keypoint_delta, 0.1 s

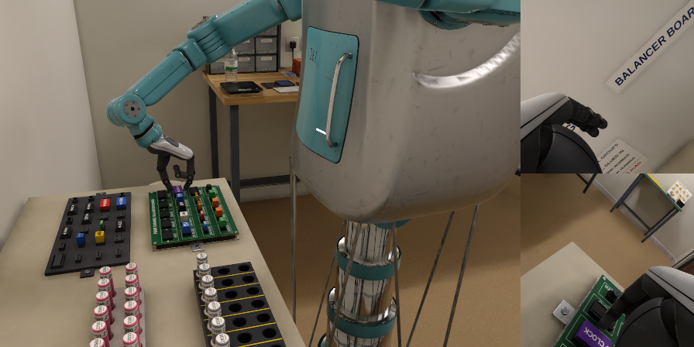R -198 436 953, -2 100 1, 97 2 25, 13, tips 14 27 124, 15 66 125, 7 44 68. L -291 -30 637, 0 100 0, 97 0 25, 96, tips 15 12 123, 21 -106 124, 4 -106 125. Base. Camera 476, 0 39 92, 100 0 0

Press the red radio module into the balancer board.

R499488500496500499504500501t500500500i500500500m499500501 L500500500500500500500499500 B500500500
